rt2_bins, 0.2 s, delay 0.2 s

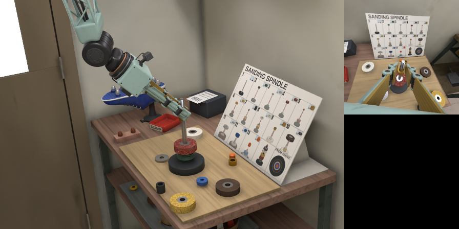R 833 284 221, 68 -18 -71, -26 -97 0, 26. Camera 225 -1036 858, 36 84 -41, 90 -43 -8

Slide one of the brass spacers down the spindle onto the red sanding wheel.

0 128 128 104 128 128 128 223
